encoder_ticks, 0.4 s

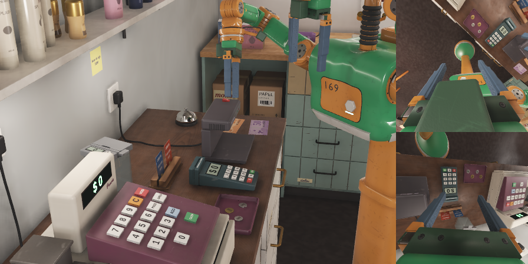R joints 29 105 -1 120 -54 88 -101, 284 -248 269, 20 30 -93, 70 62 35, 80. L joints 162 -1 -125 57 -15 111 -132, 278 28 421, 0 0 -100, 0 -100 0, 80. Torso joints 856. Camera 1032 835 728, -47 -79 -40, -86 52 -2
2376,3245,2038,3416,1432,3044,896,80,3889,2039,623,2696,1874,3310,545,80,856

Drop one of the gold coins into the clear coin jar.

2467,3056,1855,3400,1294,2919,1297,80,3892,2045,622,2715,1874,3298,547,80,859
